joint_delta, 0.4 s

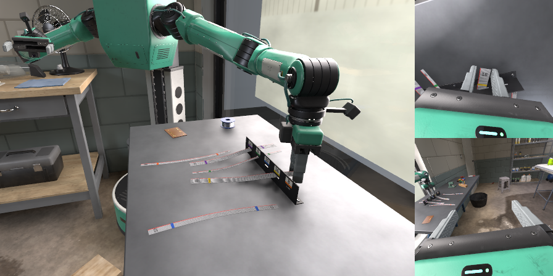R joints 53 57 -61 137 22 -27 -135, 512 -65 1110, 60 79 -10, 80 -60 9, 110. L joints 39 68 -21 44 -116 91 77, 478 847 878, 0 0 -100, 93 37 0, 30. Torso joints 637. Camera 983 912 1173, -79 -46 -41, -50 87 -1

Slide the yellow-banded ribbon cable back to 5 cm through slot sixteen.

L505499498496498502498487
